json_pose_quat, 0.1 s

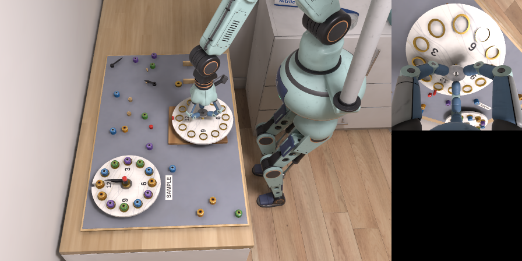R 405 187 80, 0 0 -100, -10 99 0, 31, tips 0 -25 133, 20 11 133, -21 10 133. Base. Camera 469 1031 1126, -3 -59 -81, -100 4 0
{"arm": {"position": [0.405, 0.187, 0.080], "rotation": [0.001, 0.053, -0.999, -0.001], "gripper": 0.031, "thumb": [0.000, -0.025, 0.133], "index": [0.020, 0.011, 0.133], "middle": [-0.021, 0.010, 0.133]}, "base": [0.000, 0.000, 0.000]}

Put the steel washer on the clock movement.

{"arm": {"position": [0.405, 0.187, 0.068], "gripper": 0.016, "thumb": [0.000, -0.020, 0.130], "index": [0.012, 0.006, 0.128], "middle": [-0.013, 0.006, 0.128]}}
